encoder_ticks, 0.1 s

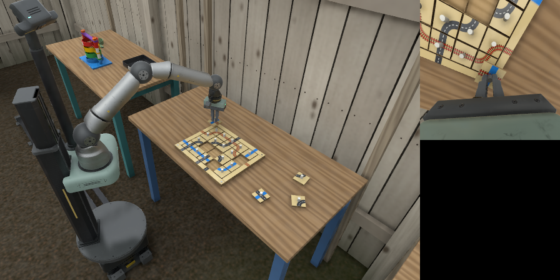R joints -15 46 -15 68 12 67 -55, 678 79 866, 0 0 -100, -82 57 0, 10. Torso joints 412. Base. Camera 285 -1169 1809, 22 74 -64, 96 -28 0
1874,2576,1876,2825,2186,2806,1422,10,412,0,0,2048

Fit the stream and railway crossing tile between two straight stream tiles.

1944,2586,1882,2804,2183,2815,1355,0,412,0,0,2048
